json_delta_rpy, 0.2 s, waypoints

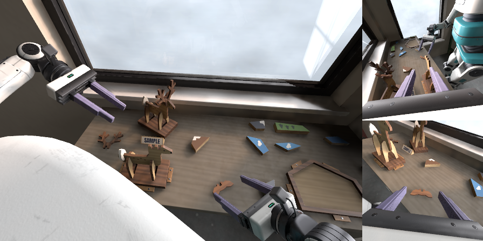R 388 17 67, 31 67 -67, 91 -42 0, 108. L 305 412 269, 22 -82 -53, -97 -26 0, 48. Base. Head 35 46. Camera 136 46 590, 57 40 -72, 57 -82 0

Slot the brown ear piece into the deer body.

{"right": {"position": {"x": 1.6, "y": 2.9, "z": -10.0}}, "left": {"position": {"x": -0.1, "y": 0.0, "z": -0.2}}, "base": {"forward": -0.1, "left": 0.0, "turn_left": 0.0}}
